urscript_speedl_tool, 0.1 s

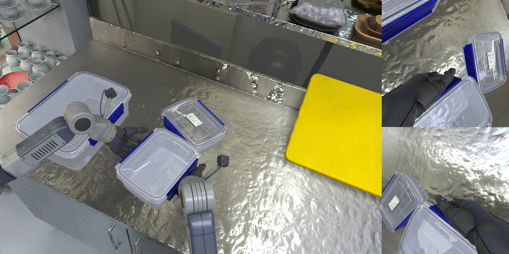R 31 709 443, -51 33 79, 54 84 0, 11, tips 69 88 86, 29 110 119, 5 118 126, -19 112 120, -42 94 104. L -62 708 505, 92 34 -19, 20 -84 -51, 11, tips 69 -88 87, 29 -111 120, 5 -118 127, -18 -113 120, -42 -94 104. Camera 843, 7 76 65, 100 -9 0

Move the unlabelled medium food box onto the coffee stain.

speedl(in_tool([0.052, -0.038, -0.063, 0.00, 0.00, 0.00]), a=5) # right
rq_move(230) # right
set_thumb([0.000, 0.000, 0.000]) # right
set_index([0.000, 0.000, 0.000]) # right
set_middle([0.000, 0.000, 0.000]) # right
set_ring([0.000, 0.000, 0.000]) # right
set_little([0.000, 0.000, 0.000]) # right
speedl(in_tool([0.029, 0.082, 0.040, 0.00, 0.00, 0.00]), a=5) # left
rq_move(224) # left
set_thumb([0.000, 0.000, 0.000]) # left
set_index([0.000, 0.000, 0.000]) # left
set_middle([0.000, 0.000, 0.000]) # left
set_ring([0.000, 0.000, 0.000]) # left
set_little([0.000, 0.000, 0.000]) # left
